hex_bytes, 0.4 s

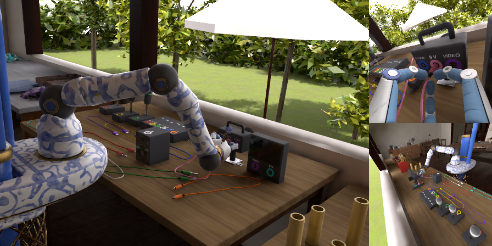R 182 521 1361, 29 13 95, 58 76 -28, 15, tips 0 -16 133, 13 8 132, -14 8 132. Base. Camera 1376, 1 31 95, 100 -5 0

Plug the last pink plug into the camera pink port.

7BA7E5780800800800E33800800800800800800800800800800800800
